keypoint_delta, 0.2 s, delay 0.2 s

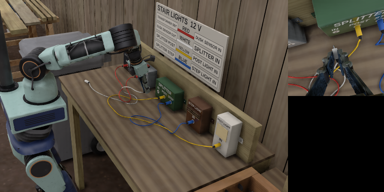R 40 867 1539, 29 94 18, 50 1 -87, 12. Base. Camera 1778, 2 51 86, 100 -3 0

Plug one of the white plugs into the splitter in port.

R502501499506500489493499510
